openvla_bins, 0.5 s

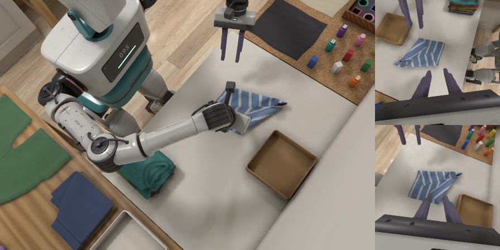R 167 -30 998, 36 -4 93, 86 40 -32, 38. L 153 -242 1066, -1 71 71, -97 -18 17, 40. Base. Camera 1065, -10 -35 -93

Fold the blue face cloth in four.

107 142 123 121 117 105 82 124 145 129 131 128 131 80 128 128 128
